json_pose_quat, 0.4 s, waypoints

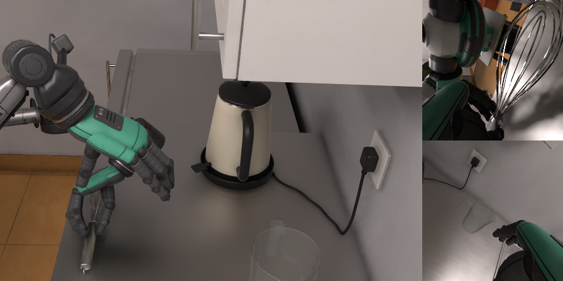R 585 -183 318, 0 0 -100, 100 0 0, 96, tips 15 -12 123, 21 106 124, 4 106 125, -13 107 122, -28 104 102. L 489 10 20, -1 -59 -81, 100 -2 0, 17, tips 14 -30 124, 21 -61 125, 4 -62 126, -12 -56 122, -28 -57 109. Camera 659 -763 821, 6 80 -59, 100 -4 6
{"right": {"position": [0.585, -0.183, 0.318], "rotation": [0.001, -0.707, -0.707, 0.001], "gripper": 0.096, "thumb": [0.015, -0.012, 0.123], "index": [0.021, 0.106, 0.124], "middle": [0.004, 0.106, 0.125], "ring": [-0.013, 0.107, 0.122], "little": [-0.028, 0.104, 0.102]}, "left": {"position": [0.489, 0.010, 0.020], "rotation": [0.215, 0.679, 0.666, -0.221], "gripper": 0.017, "thumb": [0.014, -0.030, 0.124], "index": [0.021, -0.061, 0.125], "middle": [0.004, -0.062, 0.126], "ring": [-0.012, -0.056, 0.122], "little": [-0.028, -0.057, 0.109]}}

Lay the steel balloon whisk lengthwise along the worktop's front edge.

{"right": {"position": [0.585, -0.184, 0.318]}, "left": {"position": [0.489, 0.010, 0.045], "gripper": 0.039, "thumb": [0.015, -0.017, 0.124], "index": [0.021, -0.076, 0.125], "middle": [0.004, -0.076, 0.125], "ring": [-0.012, -0.076, 0.122], "little": [-0.028, -0.075, 0.109]}}
